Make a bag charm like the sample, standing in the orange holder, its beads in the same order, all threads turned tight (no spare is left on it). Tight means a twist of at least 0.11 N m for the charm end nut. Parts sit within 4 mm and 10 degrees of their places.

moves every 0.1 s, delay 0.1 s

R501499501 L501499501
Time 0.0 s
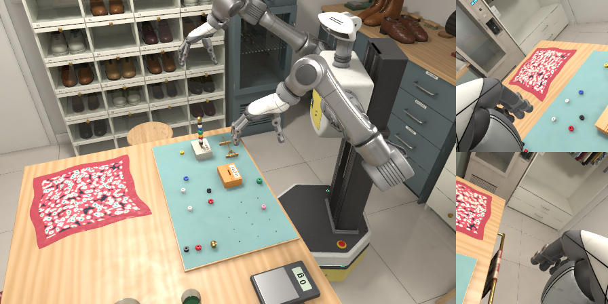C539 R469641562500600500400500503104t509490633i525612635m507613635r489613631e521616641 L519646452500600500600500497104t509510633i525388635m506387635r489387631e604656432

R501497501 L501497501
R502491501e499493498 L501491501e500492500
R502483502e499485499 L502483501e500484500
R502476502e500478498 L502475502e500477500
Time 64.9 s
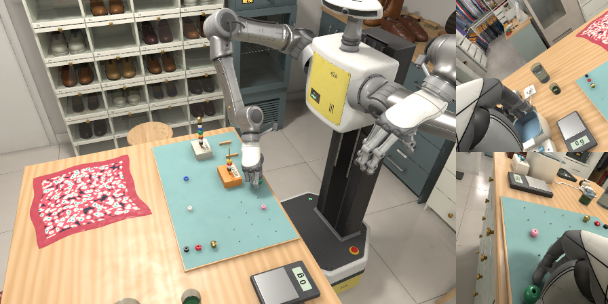C539 R524718483521598496479500402020t516525622i517576623m507547580r489543571e491608567 L580618398500600500591500541104t509510633i525388635m506387635r489387631e666628417

hold
Rt500502500i500499500
Rt501505500i501495500
hold
Rt501505500i501495500
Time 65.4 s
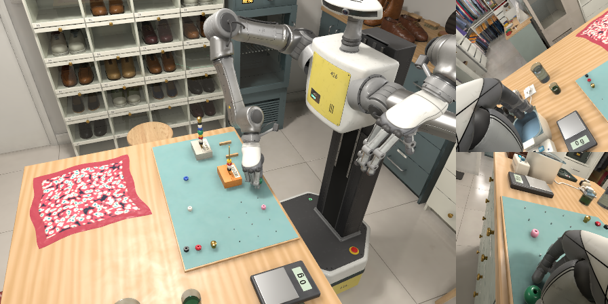C539 R524718483521598496479500402018t516527622i517575623m507547580r489543571e491609567 L580618398500600500591500541104t509510633i525388635m506387635r489387631e666629417

Rt501505500i500495500
hold
Rt501505500i500495500
Rt501505500i501495500
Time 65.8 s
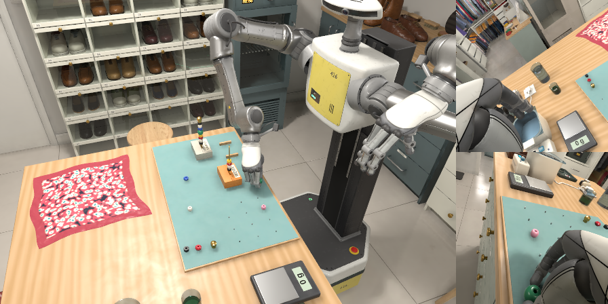C539 R524718483521598496479500402009t517533622i518569624m507547580r489543571e491609567 L580618398500600500591500541104t509510633i525388635m506387635r489387631e666629417

Rt500501500i500499500
Rt500503499i500497498m500500498r500500499
R500498501t500504498i500495497m500500496r500500497
R500493501t501506498i501494498
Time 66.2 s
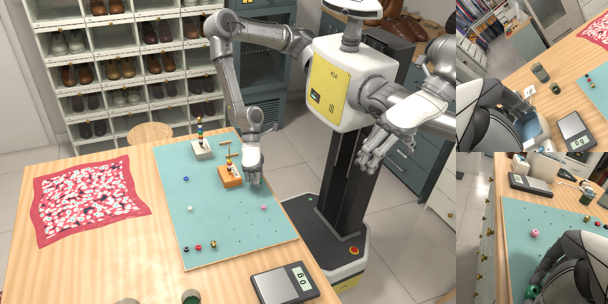C539 R524718483521598496479500402007t517534623i518568624m507547580r489543571e491609567 L580618398500600500591500541104t509510633i525388635m506387635r489387631e666629417

R500487501m500500497r500500497
R498481501500501501500m500500497r500500497
R494475501500502500500t500505499m500500497r500500497
R485467500500504500500t500505499m500500497r500500497
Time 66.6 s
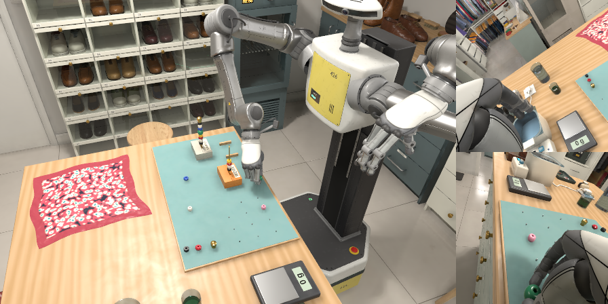C539 R524714483520598496479500402006t517535622i518567624m507547575r489543567e492604568 L580618398500600500591500541104t509510633i525388635m506387635r489387631e666629417

R476460499500506500500m500500497r500501497
R471456498500508500500
R469455498500509500500m500501498r500501498
R469455498500509500500
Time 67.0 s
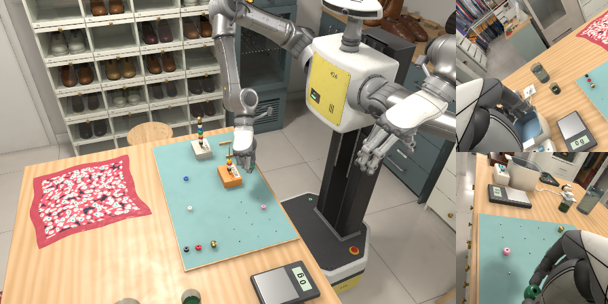C539 R515699482520598494471500404006t517535622i518567624m507547571r489544563e497592573 L580618398500600500591500541104t509510633i525388635m506387635r489387631e666629417

R469455499500509500500m500501499r500502499
R468460507500510500500
R469468517500511501500
R474485528500511501500
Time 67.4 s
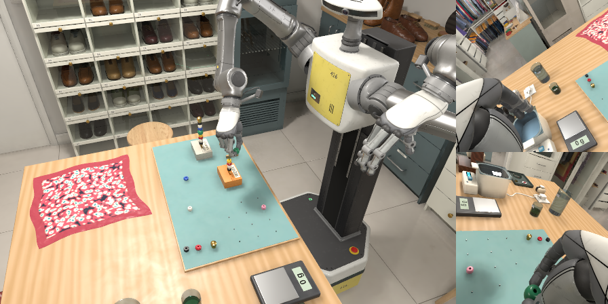C539 R502681481520598491458500409007t517535622i518567624m507548570r489546562e505578579 L580618397500600500591500541104t509510633i525388635m506387635r489387631e666629417

R483500533500509500500
R492506524500505500500
hold
hold
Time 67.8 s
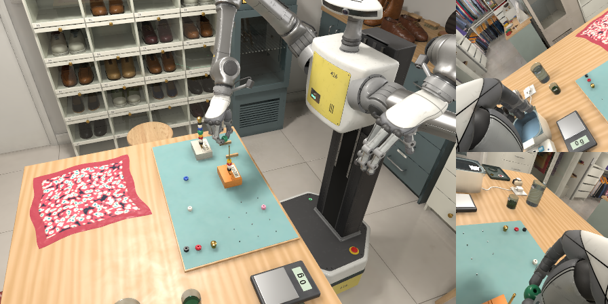C539 R493678492518598488447500415007t517535622i518567624m507548570r489546562e505575588 L580618398500600500591500541104t509510633i525388635m506387635r489387631e666629417

hold
hold
hold
R500499503
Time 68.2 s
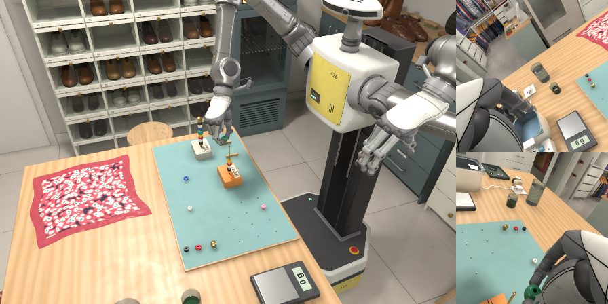C539 R494679491518598489447500415007t517535622i518567624m507548570r489546562e505575588 L581618397500600500591500541104t509510633i525388635m506387635r489387631e666629417

hold
hold
hold
R505500498
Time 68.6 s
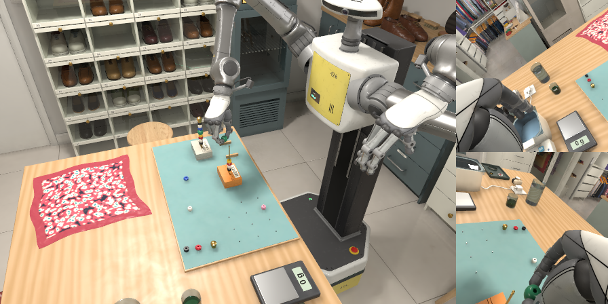C539 R493679492518598489447500415007t517535622i518567624m507548570r489546562e505575588 L580618398500600500591500541104t509510633i525388635m506387635r489387631e666629417

R508501495
R511502493
R510502494
R507502497
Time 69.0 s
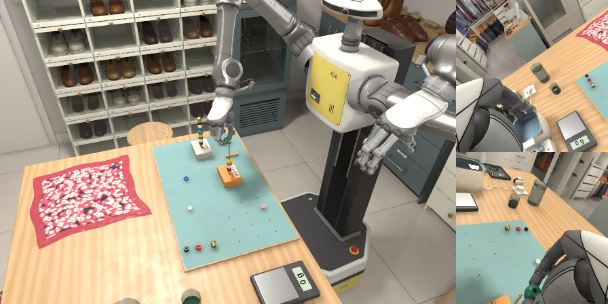C539 R496679490518598489447500415007t517535622i518567624m507548570r489546562e506575585 L580618398500600500591500541104t509510633i525388635m506387635r489387631e666629417

R503503500
R501503501
R500503501
R500503501
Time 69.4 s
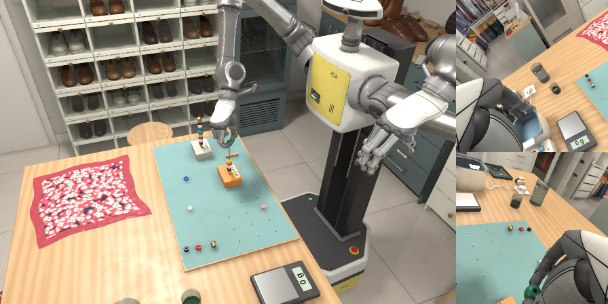C539 R498681489518598489447500415007t517535622i518567624m507548570r489546562e506575584 L580618398500600500591500541104t509510633i525388635m506387635r489387631e666629417

R501503502
R501502502
hold
hold
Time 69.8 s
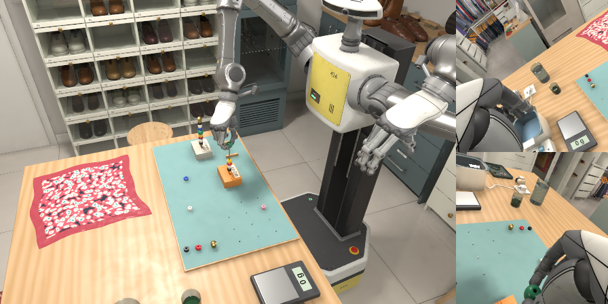C539 R498682489518598489447500415007t517535622i518567624m507548570r489546562e505577584 L580618398500600500591500541104t509510633i525388635m506387635r489387631e666629417

hold
hold
hold
R501499500
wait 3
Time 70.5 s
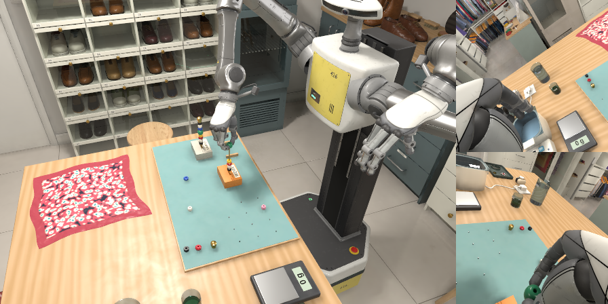C539 R498682488518598489447500415007t517535622i518567624m507548570r489546562e505577583 L580618398500600500591500541104t509510633i525388635m506387635r489387631e666629417

R500513502
R500527503
R499531502
R499525502
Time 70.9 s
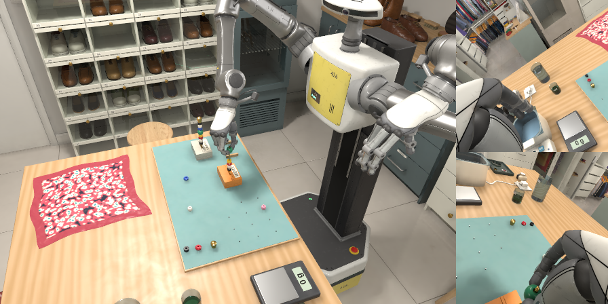C539 R498690489518598489447500415007t517535622i518567624m507548570r489546562e501581582 L581618398500600500591500541104t509510633i525388635m506387635r489387631e666629417

R501517502
R502510502
R501504501
hold
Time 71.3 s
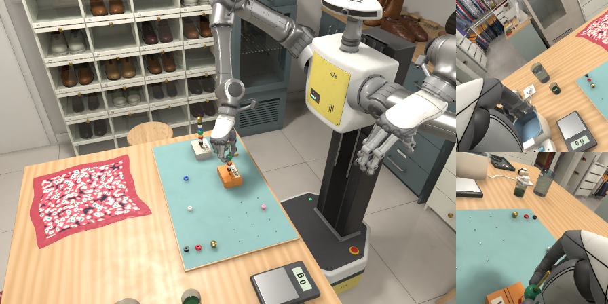C539 R498696489518598489447500415007t517535622i518567624m507548570r489546562e496588581 L580618398500600500591500541104t509510633i525388635m506387635r489387631e666629417

hold
hold
Rt500503499i500497499
R501499502t500499500i500499500
Ri500501500
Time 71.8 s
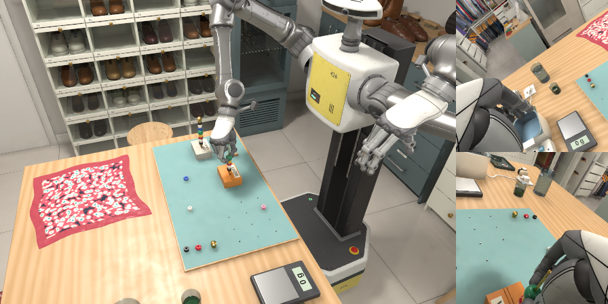C539 R497696489518598489447500415007t517535622i518567624m507548570r489546562e496588581 L580618398500600500591500541104t509510633i525388635m506387635r489387631e666629417

Rt500499500
Ri500502500
Rt500499500
Rt499495500i499505500m500500501
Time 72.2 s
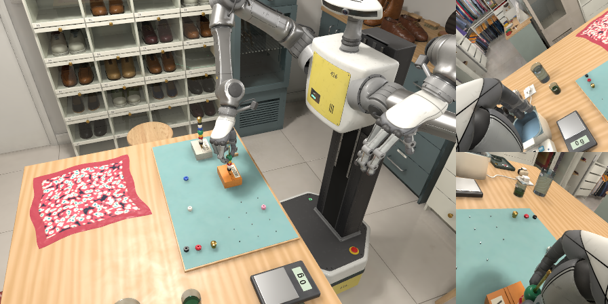C539 R498696489518598489447500415009t517533622i518569624m507548570r489546562e496588581 L580618398500600500591500541104t509510633i525388635m506387635r489387631e666629417

Rt499494500i499505500m500499505r500498504
Rm500500506r500499506
Rm500500506r500499506
Rm500500505r500499505
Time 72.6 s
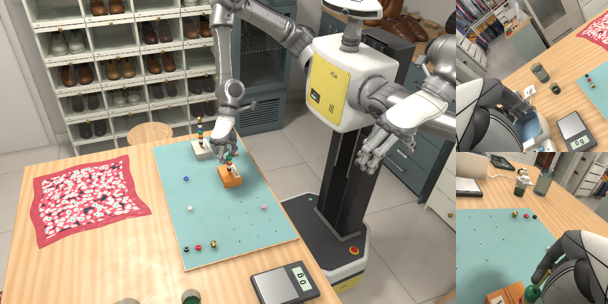C539 R498696489518598489447500415017t516528622i517574624m507548575r489545566e496588581 L580618398500600500591500541104t509510633i525388635m506387635r489387631e666629417

Rm500499504r500499504
R496497504
R488494509
R477496512
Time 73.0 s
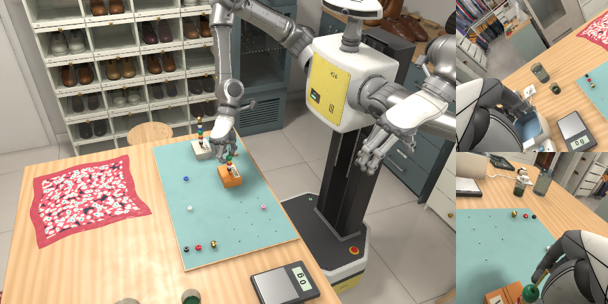C539 R496696489518598489447500415017t516527622i517574624m507547580r489544571e496588582 L580618398500600500591500541104t509510633i525388635m506387635r489387631e666629417

R468501512499498499500
R459510507498496497500
R452518501498494495500
R448524498498493495500
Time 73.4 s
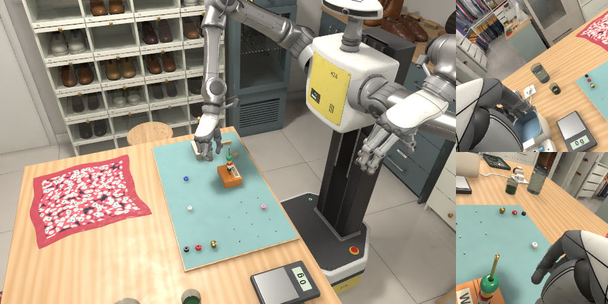C539 R482698492521597488451500413017t516527622i517574624m507547580r489544571e491593589 L581618398500600500591500541104t509510633i525388635m506387635r489387631e666629417

R447525497497493495500
R449524498496494496500
R451522498496494496500
R464517499497495497500
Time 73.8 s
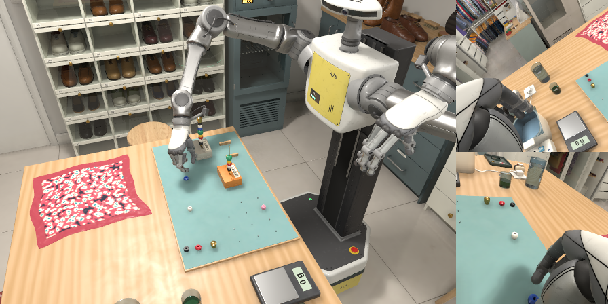C539 R460708491530595488460501408017t516527622i517575624m507547580r489544571e482613591 L580618398500600500591500541104t509510633i525388635m506387635r489387631e666629417

R483508499
hold
hold
hold
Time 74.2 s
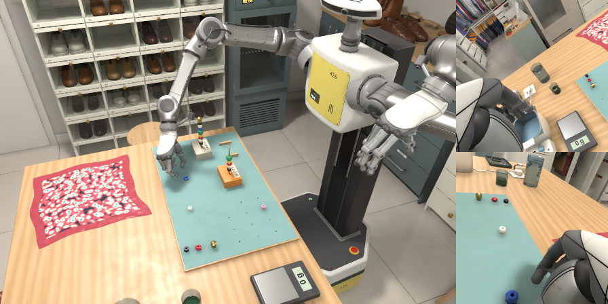C539 R453712490532594487463500407017t516527622i517575624m507547580r489544571e479623588 L580618398500600500591500541104t509510633i525388635m506387635r489387631e666629417

R500499502
hold
R499500502
hold
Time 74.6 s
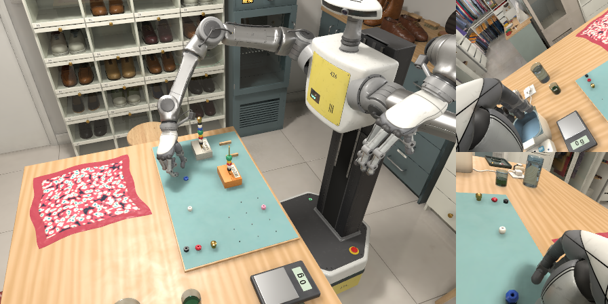C539 R453712490532594487463500407017t516527622i517575624m507547580r489544571e479623589 L580618398500600500591500541104t509510633i525388635m506387635r489387631e666629417

R500499501
hold
hold
R507503498
R513506495
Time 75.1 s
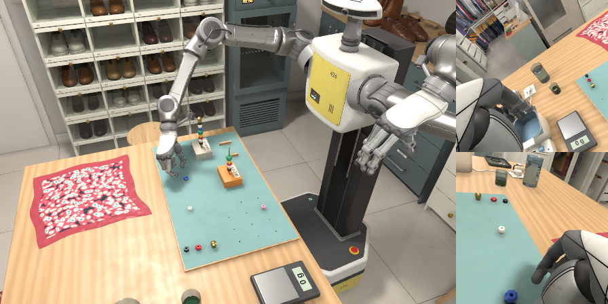C539 R453712490532594487463500407017t516527622i517575624m507547580r489544571e479623589 L580618398500600500591500541104t509510633i525388635m506387635r489387631e666629417

R514509494501500500500
R511508495
R507508498
R504507500
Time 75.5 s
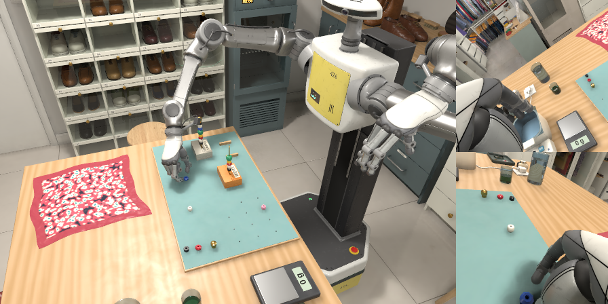C539 R458716487532594488463501407017t516527622i517575624m507547580r489544571e480624586 L580618398500600500591500541104t509510633i525388635m506387635r489387631e666629417

R501504501
hold
hold
hold
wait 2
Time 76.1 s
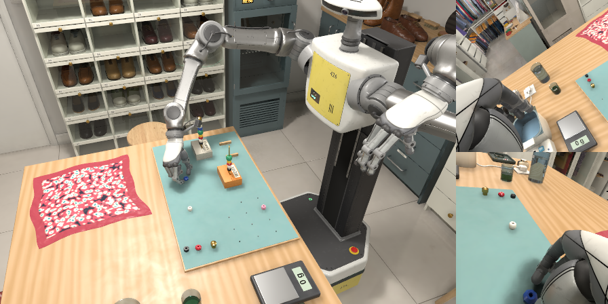C539 R458717487532594488463501407017t516527622i517575624m507547580r489544571e479626586 L580618398500600500591500541104t509510633i525388635m506387635r489387631e666629417

R502498502
hold
hold
R500499501
hold
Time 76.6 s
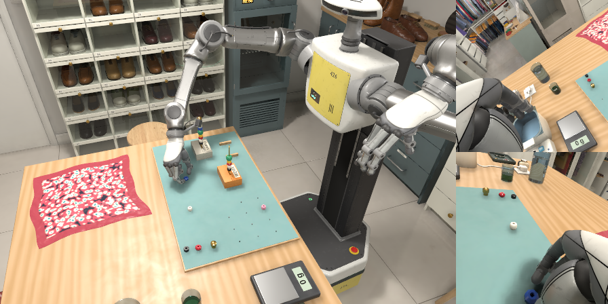C539 R459717487532594488463501407017t516527622i517575624m507547580r489544571e479625586 L580618398500600500591500541104t509510633i525388635m506387635r489387631e666629417

Rt500502500i500497500
R501499501t501505500i501494500
Rt501505500
Rt501505500i501494500
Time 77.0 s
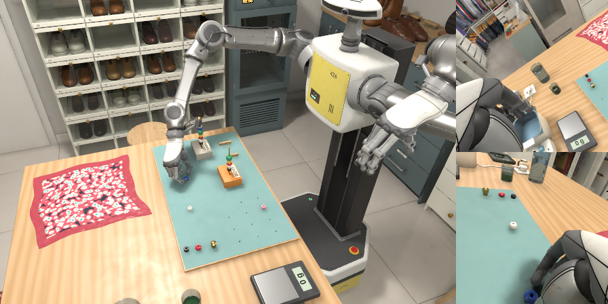C539 R459717487532594488463501407013t516530622i518571624m507547580r489544571e479625586 L580618398500600500591500541104t509510633i525388635m506387635r489387631e666629417

Rt501505500i501494500
Rt501505500i501494500
Rt501505500i501494500
Rt501505500i500494500
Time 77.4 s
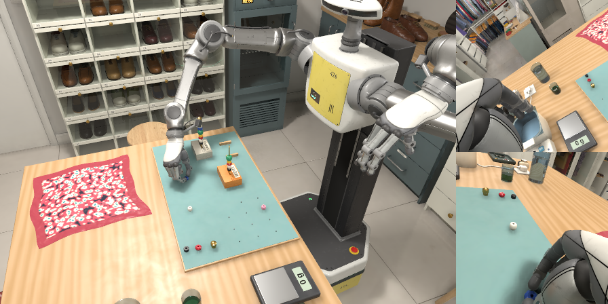C539 R459717487532594488463501407004t517536622i519564624m507547580r489544571e479625586 L580618398500600500591500541104t509510633i525388635m506387635r489387631e666629417

Rt500502499i500497498
Rt501505497i501495496m500500498r500500497
R500499502m500500496
R501493501t501507498i501494497r500500497
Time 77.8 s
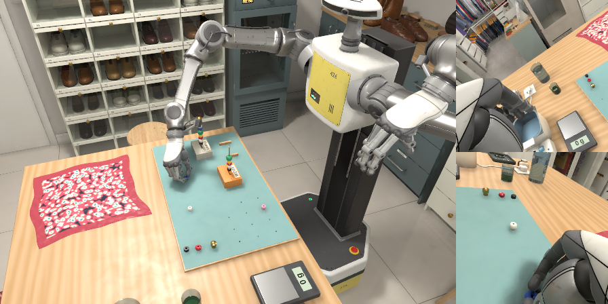C539 R459717487532594488463501407003t517536622i519564624m507547579r489544570e479625586 L580618398500600500591500541104t509510633i525388635m506387635r489387631e666629417

R502486501m500500497r500500497
R505479502500501500500t501507499m500500497r500500497
R511474504500503500500
R523468505500506500500m500500497r500500497
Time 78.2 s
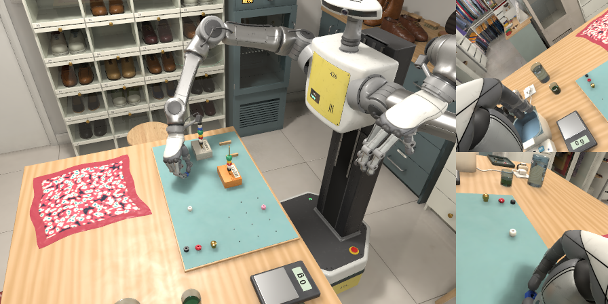C539 R460711487532594487462501408003t517536623i519564624m507547574r489544566e480621587 L580618398500600500591500541104t509510633i525388635m506387635r489387631e666629417

R535464507500509500500
R541461508500511500500m500500497r500501497
R542460508500512500500
R542460507500511500500
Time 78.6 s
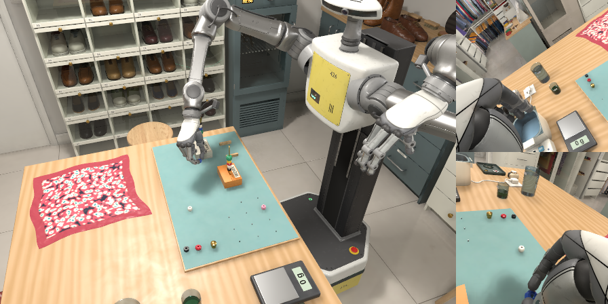C539 R474697489529594483449500414003t517536623i519564624m507547571r489545563e485604592 L580618398500600500591500541104t509510633i525388635m506387635r489387631e666629417

R542461507500511499500t501507497m500501499r500501499
R541462507500511499500
R536466507500510500500e528461501
R523479505e517477500
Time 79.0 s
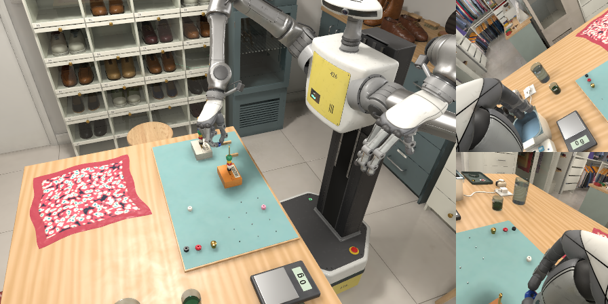C539 R491681492526594477436500423003t517536623i519564624m507548570r489546561e495585595 L580618398500600500591500541104t509510633i525388635m506387635r489387631e666629417

R509492503e507492498
R500499502501500499500e501499497
R499501501e500501497
Re500501497
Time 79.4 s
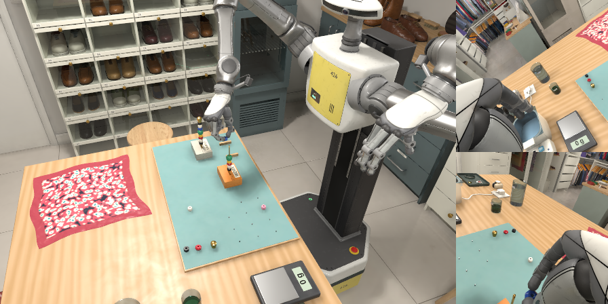C539 R494677493526594477433500426003t517536623i519564624m507548570r489546561e500579595 L580618398500600500591500541104t509510633i525388635m506387635r489387631e666628417

hold
hold
hold
R504500498
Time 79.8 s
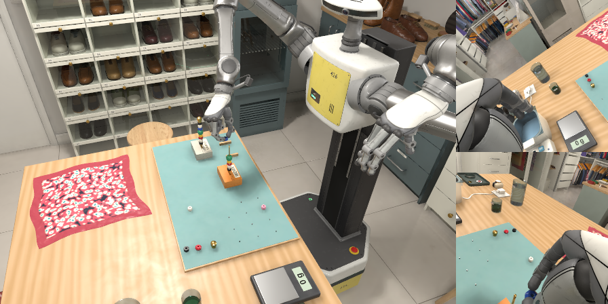C539 R494677492526594477433501425003t517536623i519564624m507548570r489546561e500579595 L581618398500600500591500541104t509510633i525388635m506387635r489387631e666629417

R507501493
R510501491
R509501492
R506501496
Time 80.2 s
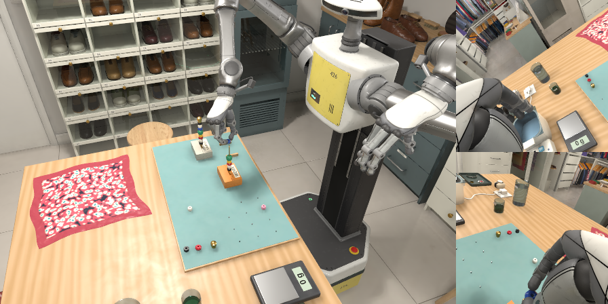C539 R497678489526594478433501425003t517536623i519564624m507548570r489546561e500579592 L580618398500600500591500541104t509510633i525388635m506387635r489387631e666629417

R502503500
R500503502499500500500
R500503502
R501503501
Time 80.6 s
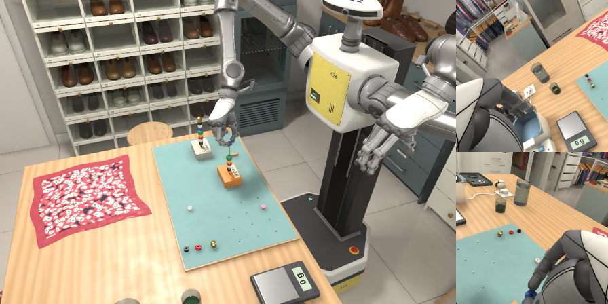C539 R498679488526594477433500425003t517536623i519564624m507548570r489546561e499580591 L580618398500600500591500541104t509510633i525388635m506387635r489387631e666629417

R501503501
R501502501
hold
hold
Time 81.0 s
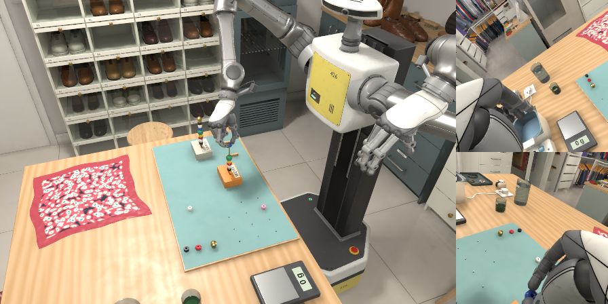C539 R498681488526594477433500425003t517536623i519564624m507548570r489546561e498582591 L580618398500600500591500541104t509510633i525388635m506387635r489387631e666629417

hold
R500509502
R500519501
R500520501
R500514501
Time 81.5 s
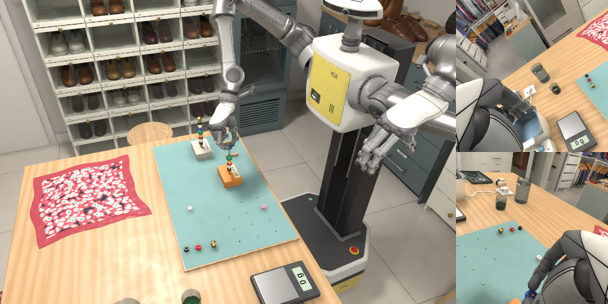C539 R498685488526594477433500425003t517536623i519564624m507548570r489546561e495586591 L581618398500600500591500541104t509510633i525388635m506387635r489387631e666629417

R501509502
R501507502
R501504502
hold
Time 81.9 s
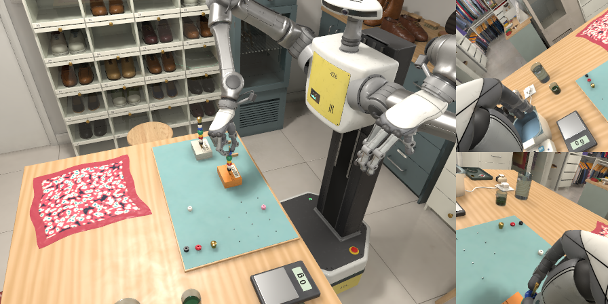C539 R498690488526594477433500425003t517536623i519564624m507548570r489546561e492591590 L580618398500600500591500541104t509510633i525388635m506387635r489387631e666629417

hold
R500499501
Rt500505498i500495498
Rt500502499i500498499
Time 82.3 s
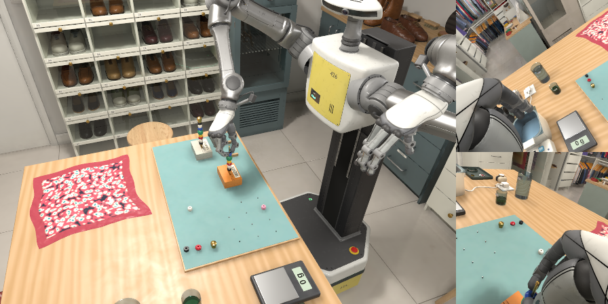C539 R498690488526594477433500425003t517536623i519564624m507548570r489546561e492591590 L580618398500600500591500541104t509510633i525388635m506387635r489387631e666629417

Rt500499500i500501500
hold
Rt500499500i500502500
Rt500497500i500504500m500499504r500499504
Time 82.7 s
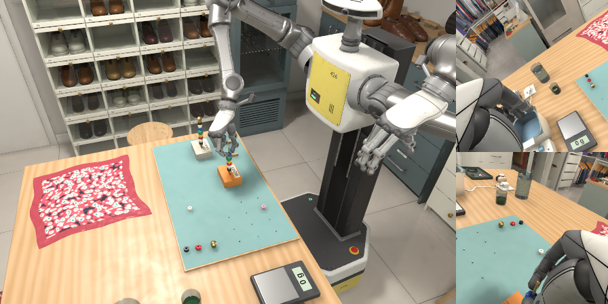C539 R498690488526594477433500425004t517536623i519565624m507548570r489546561e492591590 L580618398500600500591500541104t509510633i525388635m506387635r489387631e666629417

Rt499494500i499507500m500500506r500499506
Rt499493500i499507500m500499508r500498507
Rt499495500m500500506r500499505
Rm500500504r500499504
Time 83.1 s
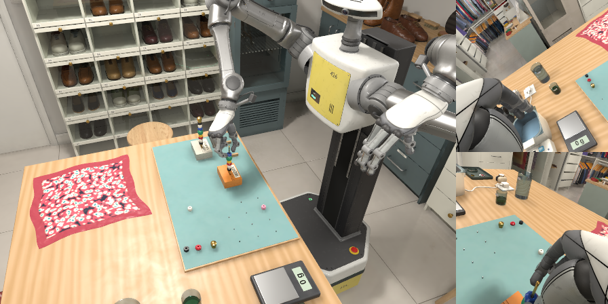C539 R498690488526594477433500425014t516530623i518572624m507547577r489544568e492591590 L580618398500600500591500541104t509510633i525388635m506387635r489387631e666629417

R499498503
R493496508m500500501
R485493514m500500501
R475489515
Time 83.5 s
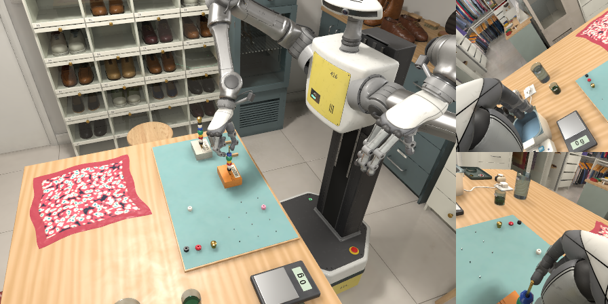C539 R496689490526594477433500425016t516528623i518573624m507547579r490543571e492591592 L580618397500600500591500541104t509510633i525388635m506387635r489387631e666629417

R467486511
R458488499
R455494486
R463510473
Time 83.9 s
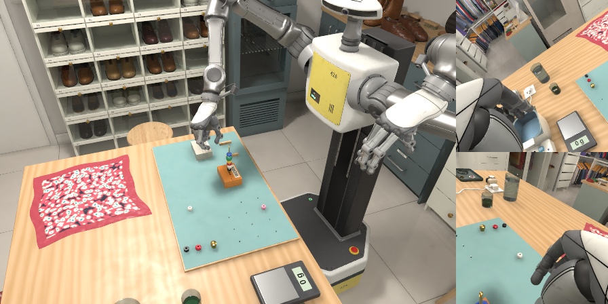C539 R481685492526594477434500425016t516528623i518573624m507547580r490543571e493588596 L580618398500600500591500541104t509510633i525388635m506387635r489387631e666629417

R474525463
R481533458
R483535458
R484535458
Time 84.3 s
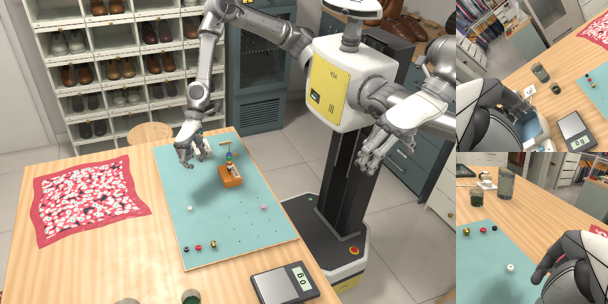C539 R469695476527594478434501425016t516528623i518573624m507547580r490543571e491597581 L580618397500600500591500541104t509510633i525388635m506387635r489387631e666629417

R485535458
R485534460
R487531464
R492520477
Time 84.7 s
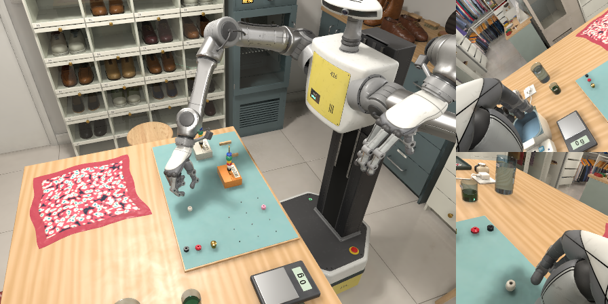C539 R462709459527594478434501425016t516528623i518573624m507547580r490543571e492613562 L580618398500600500591500541104t509510633i525388635m506387635r489387631e666629417

hold
hold
hold
hold
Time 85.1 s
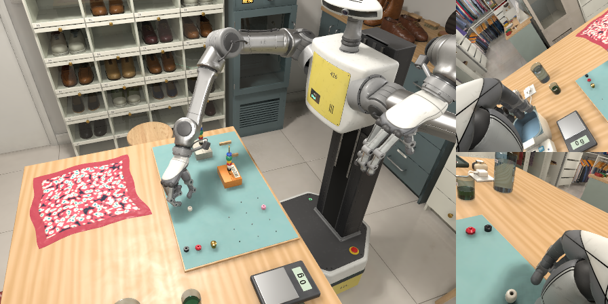C539 R461713454526594477434500425016t516528623i518573624m507547580r490543571e493620556 L580618398500600500591500541104t509510633i525388635m506387635r489387631e666629417

hold
R501501500
hold
hold
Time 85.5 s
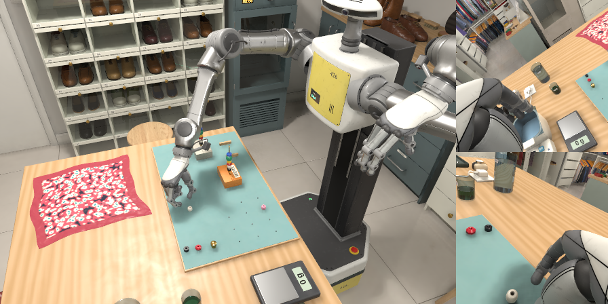C539 R461713454526594477433500425016t516528623i518573624m507547580r489543571e493620555 L580618397500600500591500541104t509510633i525388635m506387635r489387631e666629417

R501499502
hold
hold
R506503497
R511506492500500501500
